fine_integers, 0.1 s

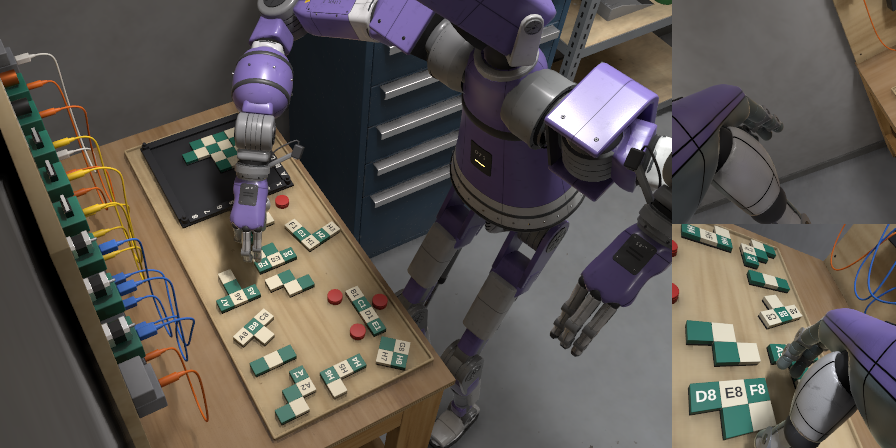R 411 -219 65, 0 1 -100, 75 66 1, 62, tips 15 8 125, 23 85 126, 6 85 125, -10 40 66. L 302 384 433, 0 0 -100, -100 0 0, 96, tips 15 12 123, 21 -106 124, 4 -106 125, -13 -107 122. Base. Camera 914 570 1260, -42 -47 -77, -76 65 2
41138,-21915,6523,-12948,-28563,-146,6155,1503,846,12476,2340,8515,12576,631,8488,12528,-984,4020,6627,30153,38427,43330,22208,-22205,-22,9600,1504,1200,12308,2109,-10567,12423,401,-10620,12530,-1253,-10691,12154,0,0,0

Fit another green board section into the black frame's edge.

43976,-16002,6523,-9654,-29918,-114,6187,1513,807,12476,2321,8579,12579,630,8509,12531,-985,4015,6632,30171,38471,43340,22199,-22199,-2,9600,1501,1199,12308,2111,-10567,12423,401,-10620,12530,-1255,-10691,12154,1,1,0
